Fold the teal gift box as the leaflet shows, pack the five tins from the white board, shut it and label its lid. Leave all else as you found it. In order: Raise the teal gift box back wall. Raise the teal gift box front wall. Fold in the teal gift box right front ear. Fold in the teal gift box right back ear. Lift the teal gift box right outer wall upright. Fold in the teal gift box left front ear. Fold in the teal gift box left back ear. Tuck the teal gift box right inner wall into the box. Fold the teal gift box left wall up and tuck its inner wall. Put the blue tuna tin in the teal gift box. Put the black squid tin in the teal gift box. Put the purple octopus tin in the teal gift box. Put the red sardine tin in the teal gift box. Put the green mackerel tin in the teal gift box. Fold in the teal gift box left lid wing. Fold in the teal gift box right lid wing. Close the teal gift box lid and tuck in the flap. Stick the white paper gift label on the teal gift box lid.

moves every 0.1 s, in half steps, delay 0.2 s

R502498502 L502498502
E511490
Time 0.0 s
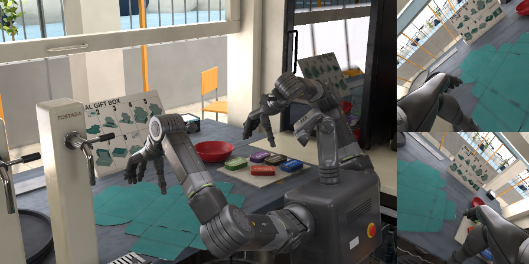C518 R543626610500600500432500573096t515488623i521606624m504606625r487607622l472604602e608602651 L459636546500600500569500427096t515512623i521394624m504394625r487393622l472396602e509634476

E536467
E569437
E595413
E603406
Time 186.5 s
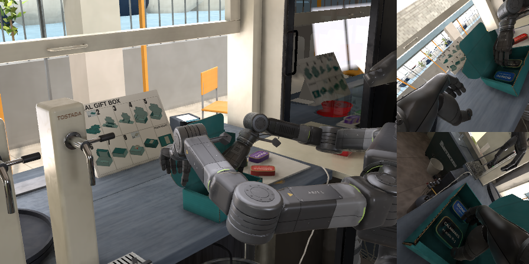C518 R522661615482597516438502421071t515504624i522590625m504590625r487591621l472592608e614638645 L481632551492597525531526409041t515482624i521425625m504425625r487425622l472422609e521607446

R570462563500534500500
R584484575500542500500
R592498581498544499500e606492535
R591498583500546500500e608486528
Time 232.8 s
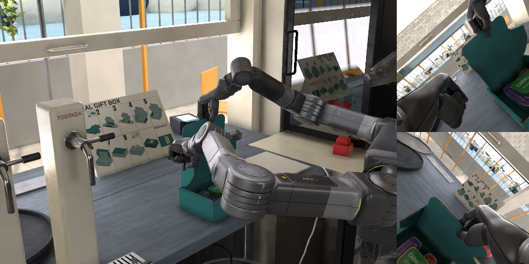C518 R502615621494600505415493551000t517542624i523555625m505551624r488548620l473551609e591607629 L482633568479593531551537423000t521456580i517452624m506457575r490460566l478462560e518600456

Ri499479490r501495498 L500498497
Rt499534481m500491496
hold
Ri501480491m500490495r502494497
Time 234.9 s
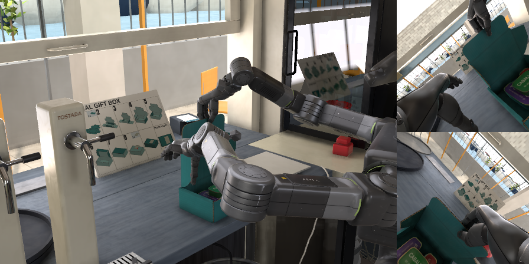C518 R502615621495600505414493551000t515543624i521556625m505552625r489549621l473551609e591607629 L482633567479593531551537423096t515512623i521394624m504394625r488393622l472396602e518600456

Ri499479490r500497498
R503498500
hold
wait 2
Rt499519492i500488495m500494497r500498499 Lt500491501i500505501m500505500r500505500l500503502
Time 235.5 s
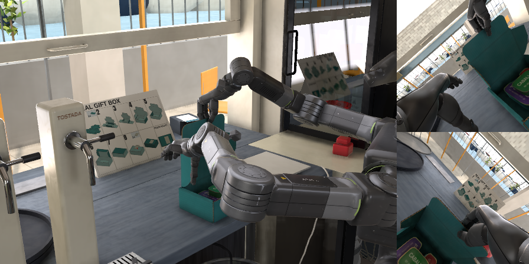C518 R501615621494600505414493551000t515543624i520556625m505552625r488549621l473551609e591607629 L482633567479593531551537423096t515512623i521394624m504394625r488393622l472396602e518600456

Rt500502500i500499500m500499500r500499500 Lt500485501i500510501m500511500r500511500l500508504
Rt500499500i500501500m500501500r500501500l500501500 Lt500485501i500512501m500512500r500511500l500509504
Rt500499500i500502500m500502500r500502500l500502500 Lt500487500i500512500m500512500r500511500l501508504
Rt499499499i500502499m500502499r500503500l500503500 Lt500487500i500511500m500512500r500511500l501506503
Rt500498500i500502500m500503500r500503500l500504500 Lt500486500i500511500m500512500r500511500l500509503
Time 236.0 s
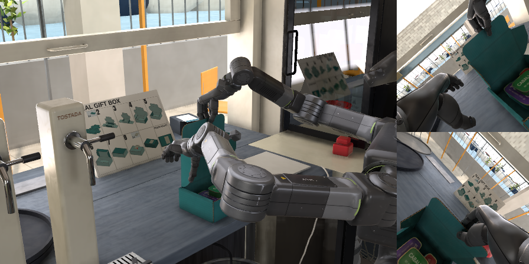C518 R501615621494600505414493551001t516540625i520558625m505554626r488550621l473552609e591607629 L482633567479593531551537423074t515496624i521408626m504406625r488405622l472405607e518600456

R504498501t500490499i500508500m500508500r500511500l500508500 Lt500493500i500512500m500512500r500511500l500509502
Rt500485500i500513501m500513500r500516501l499513500 Lt500496500i500510500m500511500r500512500l500511501
Rt500482500i501517500m499516500r500520501l499518500 Lt500498500i500505500m500505500r500505500l500506499
Rt500486500i501513500m499513500l500512500 Li500503500m500504500r500505500
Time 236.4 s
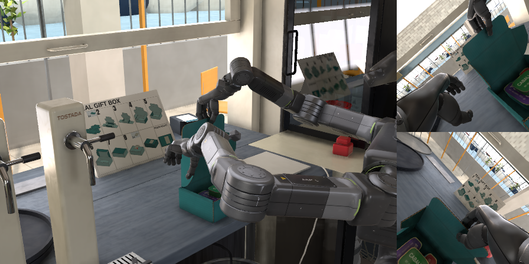C518 R501615621495600505414493551016t515532624i520565625m505562625r488560621l472560609e591607629 L482633567479593531551537423048t515484624i521422626m504421625r488420622l473417611e518600456

Ri501506500r500509500l501511500 Lt500499500i500502500m500501500l499502499
Ri501500500 Lt500492499i500507499m500504499
Ri500498500 Lt500499500i500501500m500501500l500501500
Li500499500
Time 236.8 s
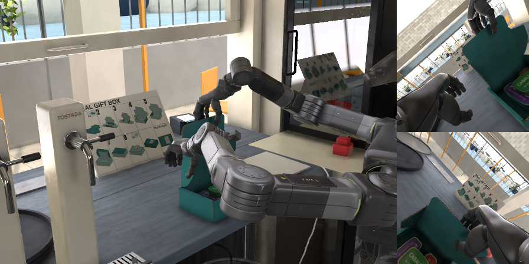C518 R501615621495600505414493551042t515519624i521577625m504575625r488575622l473576610e591607629 L482633567479593531551537423041t515481624i521426625m504425625r488424622l472422609e518600456

Lm500499500
Lm500499500
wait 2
L499478504497496498500
L491438516491490491500
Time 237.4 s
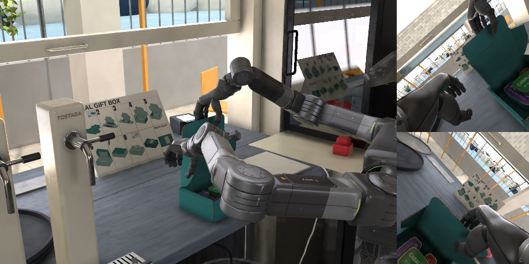C518 R501615621494600505414493551042t515518624i521575625m504575625r488576622l473577610e591607629 L482633567479593531551537423041t515481624i521425625m504425625r488424622l473422609e518600456

R502490501500502500500 L486398527487484488500
R498472506500504500500 L485380531484480488500
R500456510500508500500 L489386536484482488500e513426588
R509444514502510501500 L498396548484484488500
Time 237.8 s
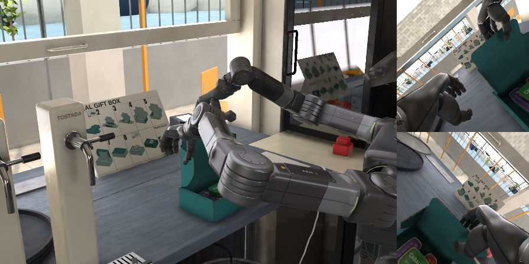C518 R501614621495600505415493552042t515518624i521575625m504575625r488576622l473577610e590606628 L479618571483596522561528426041t515481624i521425625m504425625r488424622l473422609e518591466

R532450521502510504500 L513418564485492489500
R569470535504512508500 L533452583487500493500
R600494545507514510500 L544482596491508496500
R614506550507514510500 L551498604492512497500
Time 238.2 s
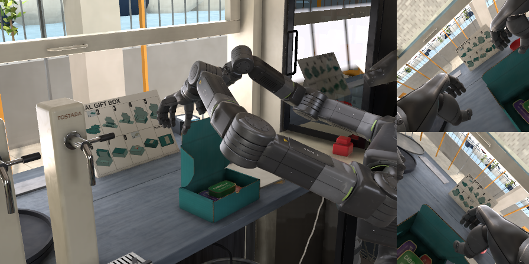C518 R506605625493600507419490558042t515518624i521575625m504575625r488576622l473577610e593602630 L480602582490599512567515427041t515481624i521425625m504425625r488424622l473422609e522580486

R615506549507512510500 L552500602494512498500e530496605
R612506546507512510500e589528564 L551502596494512498500e538498604
R612506544507512510500e595522559 L549504592495512496500e544506603
R612506544507512510500e607508553 L545512584495512496500e545516599
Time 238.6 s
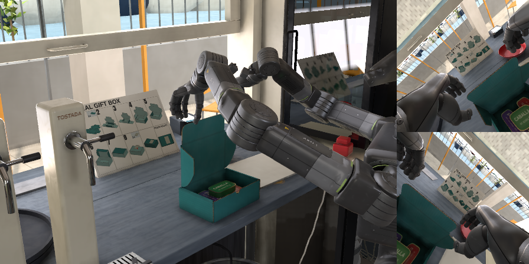C518 R527606635486598513426480564042t515518624i521575625m504575625r488576622l473577610e609609645 L490602602493600507561510422041t515481624i521425625m504425625r488424622l473422609e528579506

R590512536509510509500e597508540 L535524565497508498500e534518572
R546526521513506512500e566518525 L518538533
R505540504517502515500e532532513 L504546505502502501500
R486546495518500516500e523534509 L495552494e482512487
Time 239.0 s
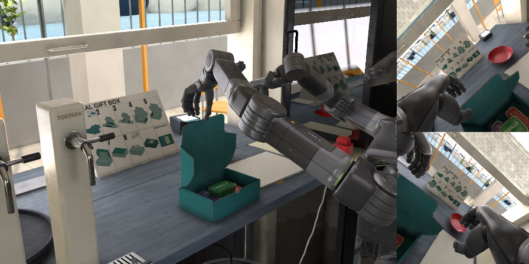C518 R544609644478595521432470567042t515518624i521575625m504575625r488576622l473577610e627611653 L497607616495600504557506418041t515481624i521425625m504425625r488424622l473422609e534582521

R487536493515500513500 L496544492e483522490
R497518498 L502522497
hold
L506496499500500500500
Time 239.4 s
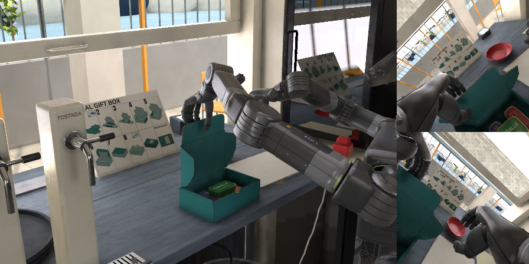C518 R541616643470591530436458564042t515518624i521575625m504575625r488576622l473577610e631617655 L496615615495600505556507417041t515481624i521425625m504425625r488424622l473422609e530585518

R502498497
hold
hold
R499498494 L497498493
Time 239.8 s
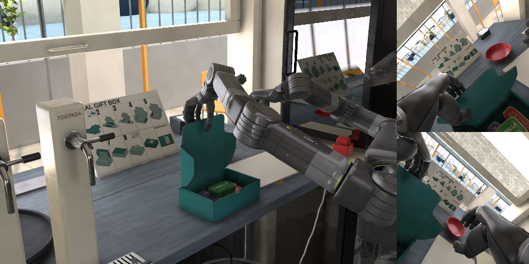C518 R542616644470591530436458564042t515518624i521575625m504575625r488576622l473577610e631617655 L497615616495600505556507417041t515481624i521425625m504425625r488424622l473422609e530585518

R499498492 L497498493
R499498492
L501496496
hold
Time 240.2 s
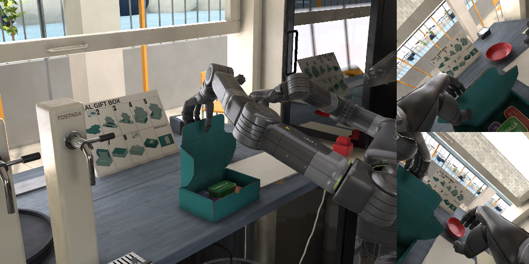C518 R541616643470591530436458564042t515518624i521575625m504575625r488576622l473577610e630617654 L496615616495600505556507417041t515481624i521425625m504425625r488424622l473422609e530586518

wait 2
L501498496t500496500i500504500m500504500r500504500l500503500
Lt500495500i500505500m500505500r500506500l500504500
Li500505500m500505500l500504500
Lt500496500i500505500m500505500r500506500l500504500
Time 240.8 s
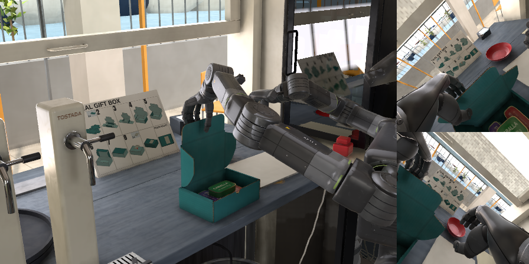C518 R541616643470591530436458564042t515518624i521575625m504575625r488576622l473577610e630617654 L496615615495600505556507417036t515479624i521428625m504428625r488428622l473425609e530586518

Lt500496500i500505500m500505500r500506500l500504500
Lt500496500i500505500m500505500r500506500l500504500
Lt500496500i500505500m500505500r500506500l500505500
Lt499496500i500505500m500505500r500506500l500505500
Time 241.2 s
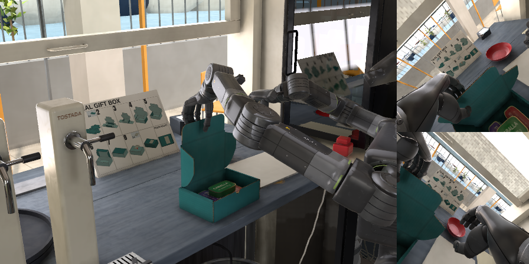C518 R541616643470591530436458564042t515518624i521575625m504575625r488576622l473577610e630617654 L496615615495600505556507417025t516474624i521434625m504434625r488435622l472430609e530586518

Lt499496500i500505500m500505500r500506500l500506500
Lt500495500i500505500m500505500r500506500l500506500
Lt500495500i500505500m500505500r500506500l500506500
Lt500495500i500506500m500505500r500506500l500506500
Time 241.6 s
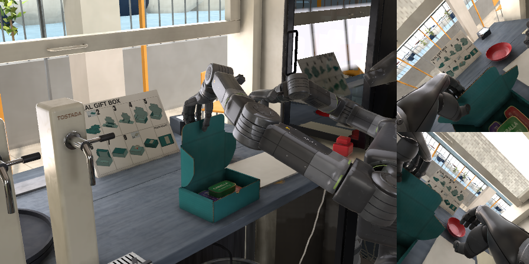C518 R541616643470591530436458564042t515518624i521575625m504575625r488576622l473577610e630617654 L496615615495600505556507417014t515469624i521440626m504440625r488442622l472436609e530586518

Lt500495500i500506500m500505500r500505499l500506500
Lt500495500i500506500m500505500l500506500
Lt500495500i500505500m500505500l500505500
Li500503499m500502500r500501500l501504500
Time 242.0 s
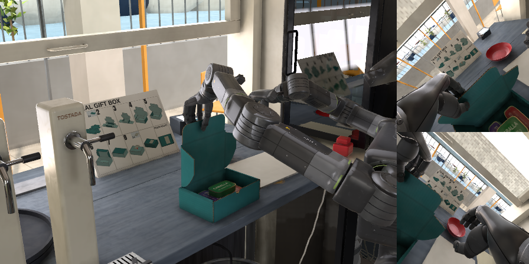C518 R541616643470591530436458564042t515518624i521575625m504575625r488576622l473577610e630617654 L496615615495600505556507417003t515464625i521446626m504446625r488448621l472444610e530586518

Lt501484494i499511496m500503498r500504500l501505500
Lt503471486i498517492m501506496
Lt505463479i498520490m501508495
Lt505464480m501506496
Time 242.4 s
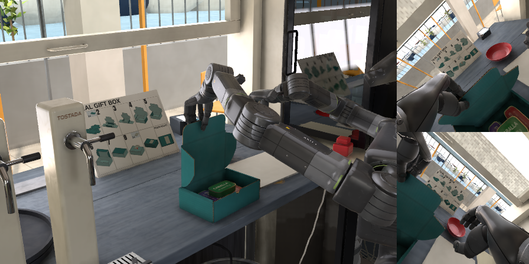C518 R541616643470591530436458564042t515518624i521575625m504575625r488576622l473577610e630617654 L496615615495600505556507418000t515462625i520449626m504450624r488452621l473449610e530586518

Lt505463480i500522489m500508496r501504498l500501500
Lt504465481i498524488m500510495r501505497
hold
hold
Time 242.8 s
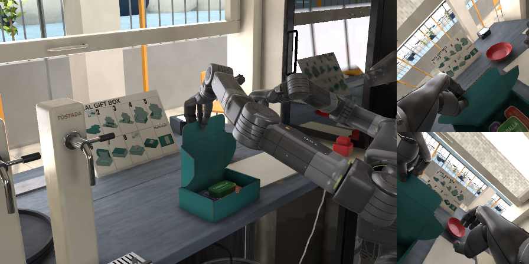C518 R541616643470591530436458564042t515518624i521575625m504575625r488576622l473577610e630617654 L496615615495600505556507418000t516460624i521447626m504450624r488452621l473451610e530586518

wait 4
L501496498
L497496500
L495498504
L494498505
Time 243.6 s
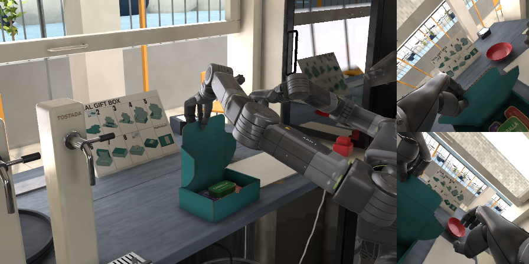C518 R541616643470591530436458564042t515518624i521575625m504575625r488576622l473577610e630617654 L496615616495600505556507417000t516460624i522447626m503450624r488452621l473451610e530586518

L496500502
L500502500
L501504498
L501506498
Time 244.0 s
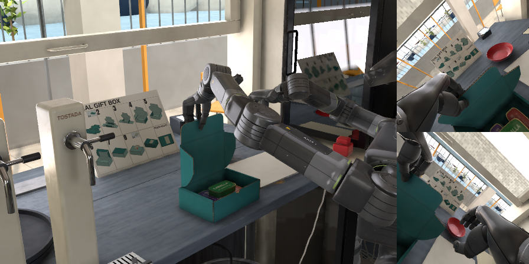C518 R541616643470591530436458564042t515518624i521575625m504575625r488576622l473577610e630617654 L494615617495600505556507417000t516460624i522447626m503450624r488452621l473451610e531586520

L501508498
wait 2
Rt501501500i500501500
Rt519507501i501515500m500508502r500502500
Rt543530491i502535494m500526503r499515501l498506499 L502508497t503466482i497525488r501504498
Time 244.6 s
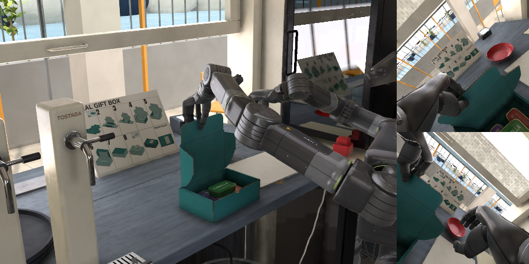C518 R541616643470591530436458564042t515518624i521575625m504575625r488576622l473577610e630617654 L494615617495600505556507418000t516460624i522447626m503450624r488452621l473451610e531587520

Rt551551475i504553483m500559491r497540496l493521495
Rt533565459i504548477m500561482r496555485l490531488
Rt498562456i503529482m501549476r496546481l491532483
Rt485540471i502512490l494524483
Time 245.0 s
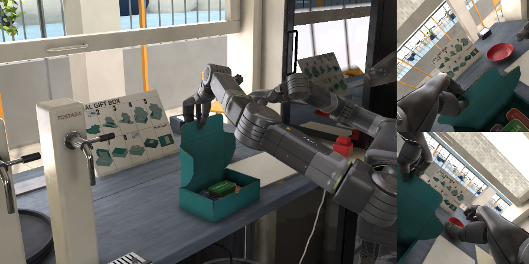C518 R541616643470591530436458564048t570564603i525627612m504628621r485613619l467596605e630617654 L495615617495600505556507417000t515460624i521448626m503450624r488452621l473451610e531587520

Rt491516487i500505496m500504496r499510492l498509493
Rt497499502i496488510m499484511r499503497l499504496
Rt497483511i491456525m499446520r501475513l501488508
Rt486469514i492424524m501408495r504424509l506454513
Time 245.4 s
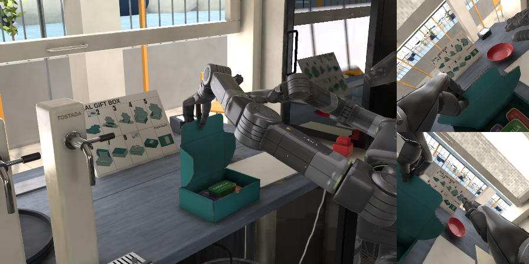C518 R541616643470591530436458564025t560602575i525638604m504645610r483639603l461617591e630617654 L495615617495600505556507417000t515460624i521448626m503450624r488452621l473451610e531587520

Rt474457507i496425511m502413464r507405473l514426490
Rt469459495i499453500m502449450r506432451l514436464
Rt478472492i501476495m501485466r503474458l515468460
Rt487484496i500493498m501499488l506495476
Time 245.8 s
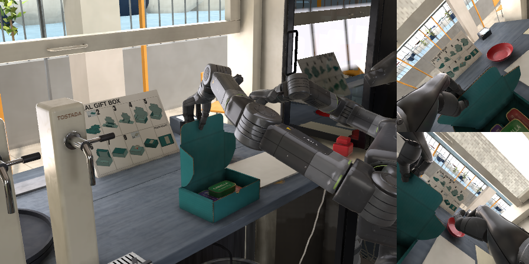C518 R541616643470591530436458564000t535561586i517556627m505546588r489543586l472544585e630617654 L495615617495600505556507417000t515460624i521448626m503450624r488452621l473451610e531587520

Rt495496497m500499497r500499494
R490500500502500501500t497497499i500497499r500500495l500500496
R461512514504500505500
R431524527507500507500m500500499
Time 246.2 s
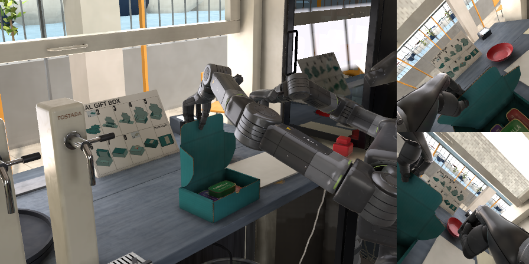C518 R541616643470591530436458564000t522546581i517548624m506544575r490540568l478539561e630617654 L495615617495600505556507417000t515460624i521448626m503450624r488452621l473451610e531587520

R414532534509500509500 L500508497
R421536531509500509500t500499500
R443546521
R470554511e495524496 Lt502466482r500503498
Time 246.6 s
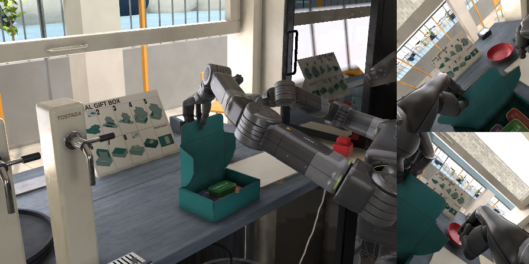C518 R526622649466588534438452562000t521545580i518546624m506544574r490540566l478539560e623621652 L494615617495600505556507417000t516460624i521448626m503450624r488452621l473451610e531587520

R490558503e507524500
R502554497e513526502
R515532486502500501500e515520503
R524512473e510508503
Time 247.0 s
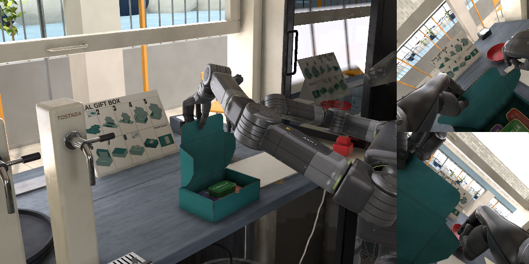C518 R523633651465587535438451561000t521544581i518546624m506544574r490540566l478539560e624626652 L495615617495600505556507417000t515460624i521448626m503450624r487452621l473451610e531587520

R527500466e506500502
R525500462i500501501
R520500458
R513500455i500499500
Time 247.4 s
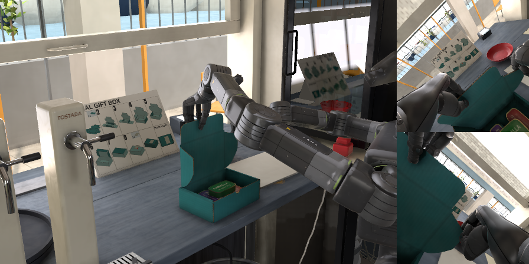C518 R527635646464586535439450561000t521544581i517549625m506544574r490540566l478539560e626627652 L495615617495600505556507417000t515460624i521448626m503450624r487452621l473451610e531587520

R505502452500500500500i500499500
R499502450502500501500i500497499
R494502451505500504500i501496499
R485502452506500505500i501495498
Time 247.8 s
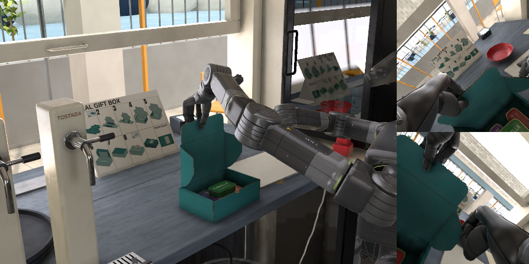C518 R529635638464586536439449561000t521544581i517551626m506544574r490540566l478539560e623628651 L495615617495600505556507417000t515460624i521448626m503450624r487452621l473451610e531587520

R479502458508500506500i501495499
R472502460507498507500e466504483
R469500465507498507500i501496499e466500483
R464498471507500507500i500498499e464500481
